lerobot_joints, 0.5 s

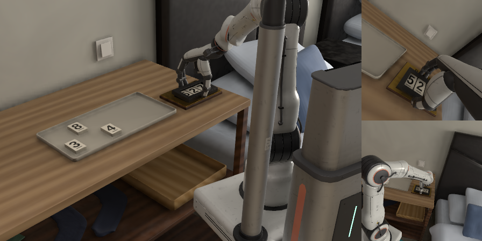R joints 18 0 121 36 38 -78, 588 -61 43, 6 4 -100, 96 28 7, 83, tips 21 15 177, 33 120 178, 9 119 178, -14 61 80, -31 59 73. Torso joints 329. Base. Camera -770 776 785, 76 -44 -48, -49 -87 1
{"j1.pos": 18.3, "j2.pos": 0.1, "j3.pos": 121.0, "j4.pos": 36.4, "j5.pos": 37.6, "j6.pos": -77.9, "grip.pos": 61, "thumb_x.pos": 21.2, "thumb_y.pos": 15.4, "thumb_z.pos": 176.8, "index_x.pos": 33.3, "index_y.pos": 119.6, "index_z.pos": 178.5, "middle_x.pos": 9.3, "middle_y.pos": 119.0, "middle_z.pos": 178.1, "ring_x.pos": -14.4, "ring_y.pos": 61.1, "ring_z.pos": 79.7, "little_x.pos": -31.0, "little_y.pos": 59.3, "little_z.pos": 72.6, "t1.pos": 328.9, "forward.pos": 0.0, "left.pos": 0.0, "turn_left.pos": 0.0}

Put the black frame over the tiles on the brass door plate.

{"j1.pos": 17.0, "j2.pos": -0.8, "j3.pos": 122.1, "j4.pos": 35.5, "j5.pos": 35.3, "j6.pos": -76.1, "grip.pos": 50, "thumb_x.pos": 23.1, "thumb_y.pos": 30.4, "thumb_z.pos": 175.8, "index_x.pos": 32.7, "index_y.pos": 111.5, "index_z.pos": 178.4, "middle_x.pos": 9.1, "middle_y.pos": 110.7, "middle_z.pos": 177.0, "ring_x.pos": -14.8, "ring_y.pos": 61.6, "ring_z.pos": 79.3, "little_x.pos": -29.9, "little_y.pos": 58.7, "little_z.pos": 73.2, "t1.pos": 328.9, "forward.pos": 0.0, "left.pos": 0.1, "turn_left.pos": 0.0}
